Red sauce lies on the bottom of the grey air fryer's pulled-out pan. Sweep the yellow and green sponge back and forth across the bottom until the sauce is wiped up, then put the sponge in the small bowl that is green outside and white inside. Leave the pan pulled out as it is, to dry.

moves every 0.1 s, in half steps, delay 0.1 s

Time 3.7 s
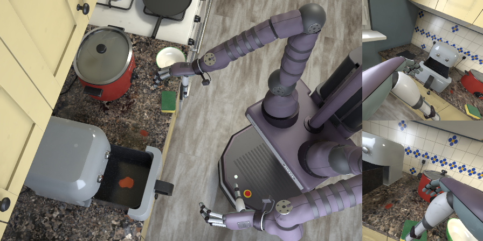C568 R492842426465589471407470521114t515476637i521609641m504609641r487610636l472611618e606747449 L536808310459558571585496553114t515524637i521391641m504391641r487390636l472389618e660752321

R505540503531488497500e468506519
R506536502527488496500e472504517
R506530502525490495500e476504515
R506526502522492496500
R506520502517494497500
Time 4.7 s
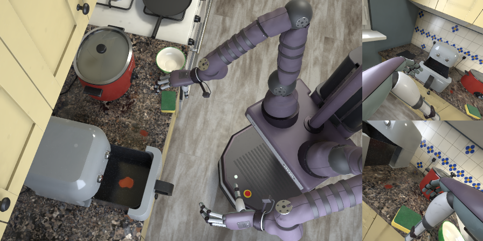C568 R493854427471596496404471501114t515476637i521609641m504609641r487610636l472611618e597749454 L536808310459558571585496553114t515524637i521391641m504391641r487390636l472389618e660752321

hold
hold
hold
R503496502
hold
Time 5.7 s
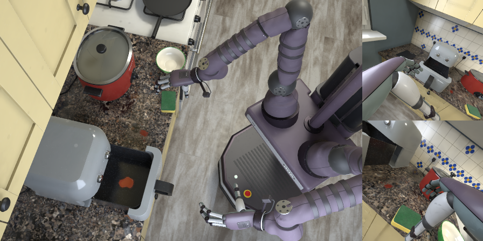C568 R493854428471596496404471501114t515476638i521608641m504609640r487609636l472610619e597749454 L536808310459558571585496553114t515524637i521391641m504391641r487390636l472389618e660752321

R482554502500500478500t500508501i500495500m500495500r500495500l500494501
R480554501498500470500i500499500r500497500l500497500
R480554501498498467500t500507501i500497500m500498500
R480556501497498469500t500502500i500499500m500499500
R484558502497498476500t500508501i500496500m500497500
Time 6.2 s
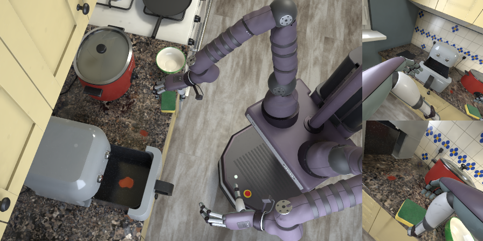C568 R491865428485599496401485501093t515489640i521597641m504598641r488597636l473599621e585752458 L536808310459558571585496553114t515524637i521391641m504391641r487390636l472389618e660752321

R490556501498498484500t500497499i500499500
R496548499
R500532500499500497500i500501500
Rt500498500
hold
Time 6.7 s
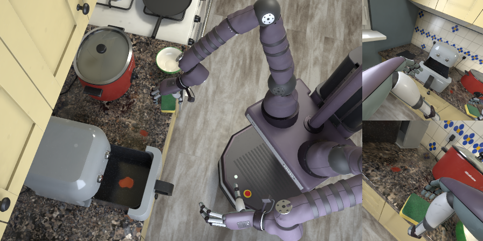C568 R489876428496600495400496500091t515489639i521595641m504596641r488597636l473599621e573757462 L536808310459558571585496553114t515524637i521391641m504391641r487390636l472389618e660752321

R503500499
hold
hold
Rt500511500i500490500m500489500r500489500l500490500
Rt500512500i500488500m500488500r500488500l500489500
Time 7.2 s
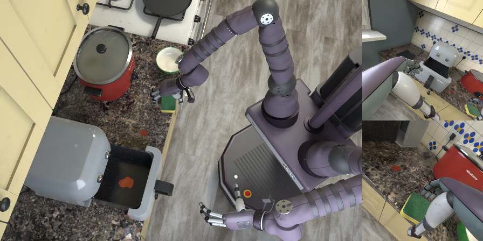C568 R489877428496600495400496500092t515488640i521595641m504596641r488597636l473599621e573758462 L536808310459558571585496553114t515524637i521391641m504391641r487390636l472389618e660752321

Rt500511500i500488500m500488500r500488500l500490499
Rt500512500i500488500m500488500r500488500l500490499
Rt500512500i500488500m500488500r500488500l500489500
Ri500488500m500488500r500488500l500488500
Rt500507500i500494500m500494500r500495500l500490500
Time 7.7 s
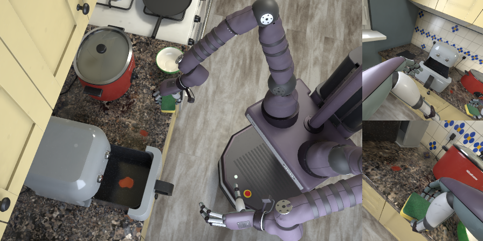C568 R489877428496600495400496500056t515505640i521577641m504576641r488577636l473580620e573758462 L536808310459558571585496553114t515524637i521391641m504391641r487390636l472389618e660752321

Rt499494500i500494500m500494500r500495500l500495500
Rt499502500i500496499m500497499r500493500l500494500
Rt500516499i500490498m500494498r500492500
Rt501530496i499485495m500492497l500496500
Rt501532494i499483495m500490497r500495499l500497500
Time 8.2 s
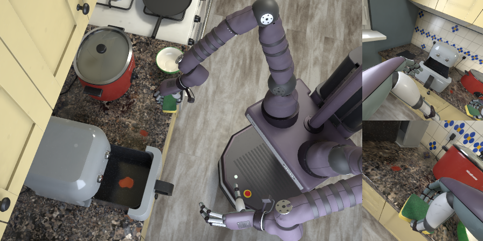C568 R489877428496600495400496500049t516505640i521569641m504569640r487567637l473568621e573758462 L536808310459558571585496553114t515524637i521391641m504391641r487390636l472389618e660752321

R501490498t501528494i499484495m500490497r500494499l500495500
R501472496499500504500t500521496i500486497m500491499r500491499l500493500
R500448486498500511500t499513498i500490499r500491500l500493500
R501426469497500519500t499507499i500493499m500494500r501492499l500495500
R499410451495500528500t499505499i500493499r501492499l500495500
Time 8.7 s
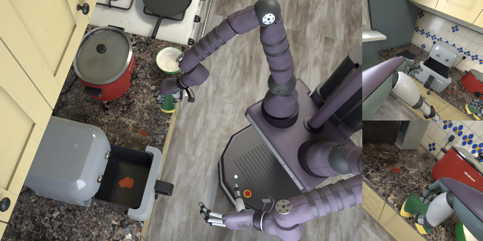C568 R489874427495600495400495500024t517521639i521559640m504560640r487560637l473560621e575756461 L536808310459558571585496553114t515524637i521391641m504391641r487390636l472389618e660752321

R496404435493502536500t498505499i500494499m500495500
R492402422491502542500t498505500i500495500m500497500
R487402412490502544500t498506499i500496499
R483402407489500541500t499507499r500496499l500499500
R479404402488500535500t499507499i500496499
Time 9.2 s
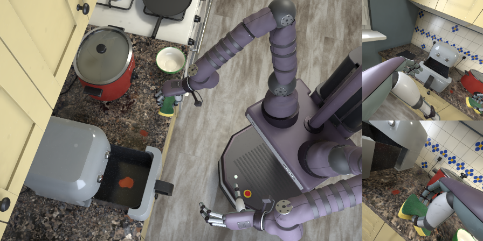C568 R486856415472596490404472502031t517513640i521559641m504558641r487555637l473555621e586751456 L536808310459558571585496553114t515524637i521391641m504391641r487390636l472389618e660752321

R478408401487500530500
R474412398488500525500t499508499i500497499
R473418397488500521500
R469422395489500517500t499508500
R467428391488498514500
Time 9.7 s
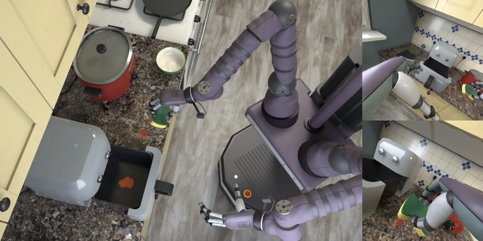C568 R480838395453587483412453505034t517510640i522560641m504558641r487555637l473554621e584751455 L536808310459558571585496553114t515524637i521391641m504391641r487390636l472389618e660752321

R465434387489498509500
R465442384488498507500
R462450381489498505500
R461462382492498502500
R461474387491498499500
